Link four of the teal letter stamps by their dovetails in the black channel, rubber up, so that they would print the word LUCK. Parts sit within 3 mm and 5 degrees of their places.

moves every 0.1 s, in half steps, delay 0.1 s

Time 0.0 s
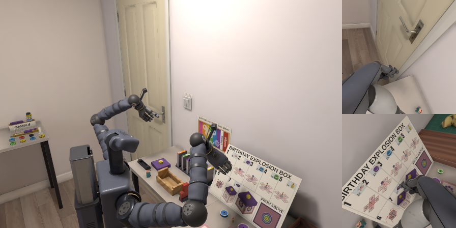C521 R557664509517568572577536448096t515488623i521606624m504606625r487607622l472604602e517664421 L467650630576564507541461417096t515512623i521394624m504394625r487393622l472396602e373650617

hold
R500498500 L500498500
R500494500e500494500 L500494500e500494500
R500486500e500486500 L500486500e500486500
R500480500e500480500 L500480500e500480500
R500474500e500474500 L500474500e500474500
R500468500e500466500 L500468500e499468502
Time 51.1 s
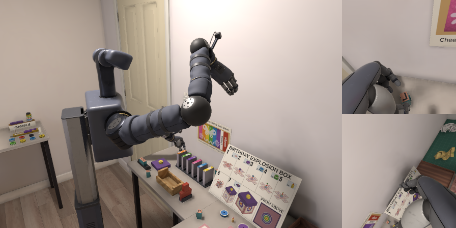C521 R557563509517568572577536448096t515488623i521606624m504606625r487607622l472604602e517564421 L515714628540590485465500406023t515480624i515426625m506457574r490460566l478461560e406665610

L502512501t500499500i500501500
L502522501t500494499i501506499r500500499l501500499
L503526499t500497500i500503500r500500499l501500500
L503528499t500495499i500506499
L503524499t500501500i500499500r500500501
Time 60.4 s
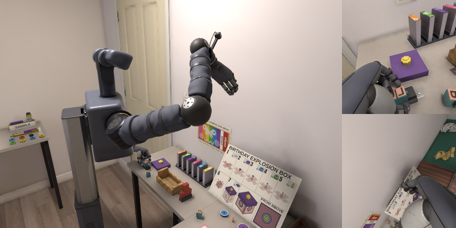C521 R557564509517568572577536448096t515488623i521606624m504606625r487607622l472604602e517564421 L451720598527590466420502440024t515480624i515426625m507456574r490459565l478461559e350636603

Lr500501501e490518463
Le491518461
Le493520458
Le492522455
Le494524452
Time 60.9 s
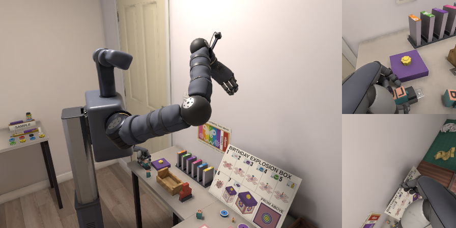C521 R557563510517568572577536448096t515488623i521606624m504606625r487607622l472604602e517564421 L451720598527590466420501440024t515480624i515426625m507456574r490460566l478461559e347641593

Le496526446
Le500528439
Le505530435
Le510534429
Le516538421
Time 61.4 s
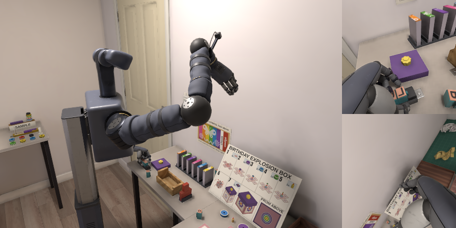C521 R557563510517568572577536448096t515488623i521606624m504606625r487607622l472604602e517564421 L451720598527590466420501440024t515480624i515426625m507456574r490460566l478461559e347648578

L500492500e517530428
L497474501e505508460
L488458505e488486489
L470446509e469462504
L454442510e455442508
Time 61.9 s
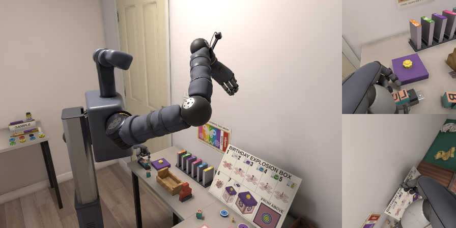C521 R557564509517568572577536448096t515488623i521606624m504606625r487607622l472604602e517564421 L449714598527590466420502440024t515480624i515426625m507456574r490460566l478461559e349652564

L439448509e454436494
L433456508e463444467
L440464507e477462452
L450470506e488474453
L461476505e490476472
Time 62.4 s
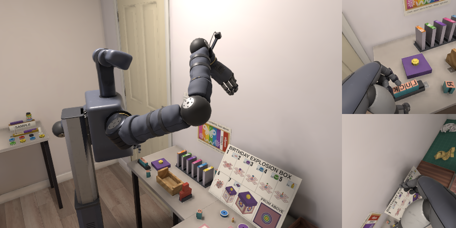C521 R556563509517568572577536448096t515488623i521606624m504606625r487607622l472604602e517564421 L433701601527590466420502440024t515480624i515426625m507456574r490460566l478461559e339638559

L476482503
L489492503
hold
hold
L501500498
hold
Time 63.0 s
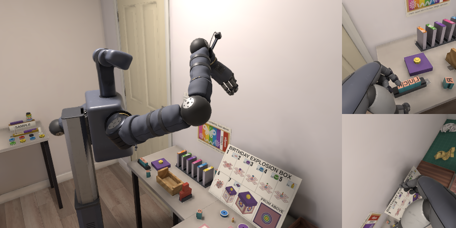C521 R557564509517568572577536448096t515488623i521606624m504606625r487607622l472604602e517564421 L428698601527590466420501440024t515480624i515426625m507456574r490460566l478461559e337634555

hold
hold
hold
hold
hold
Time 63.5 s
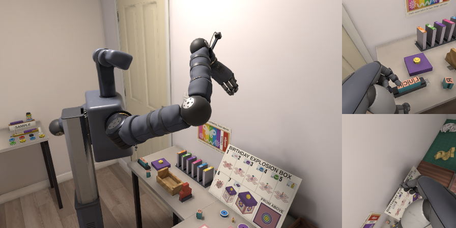C521 R557563509517568572577536448096t515488623i521606624m504606625r487607622l472604602e517564421 L429698601527590466420501440024t515480624i515426625m507456574r490460566l478461559e337634555

hold
hold
hold
hold
hold
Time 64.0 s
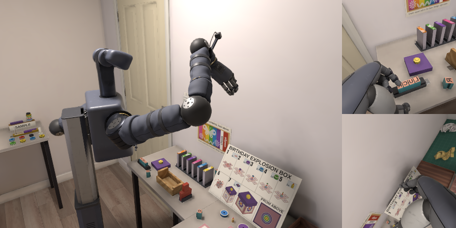C521 R557564509517568572577536448096t515488623i521606624m504606625r487607622l472604602e517564421 L429698601527590466420501440024t515480624i515426625m507456574r490460566l478461559e337634555

done
